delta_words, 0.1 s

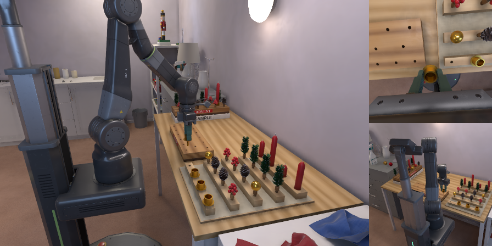R 10 408 939, 0 100 -1, 23 -1 -97, 29. Base. Camera 550, 0 35 94, 100 1 0

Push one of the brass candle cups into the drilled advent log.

R left 3 away 54 tipaway 0 close 3 B500500500
